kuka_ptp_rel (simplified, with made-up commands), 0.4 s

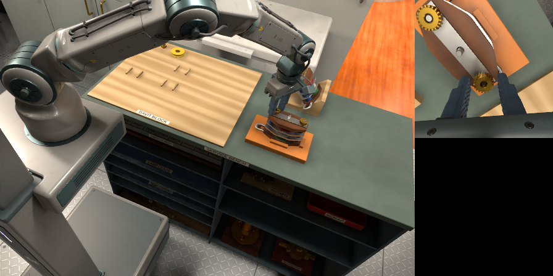R joints 70 58 29 71 -29 58 -93, 430 -519 933, -1 0 -100, -82 57 0, 33. Torso joints 586. Base. Camera -315 -535 1585, 62 20 -76, 38 -92 7

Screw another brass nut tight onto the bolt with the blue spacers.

PTP_REL {A1 3.59, A2 2.45, A3 7.39, A4 -0.60, A5 -7.05, A6 2.70, A7 -28.29}
GRIP(0.3)
SET_torso({t1 0.8})
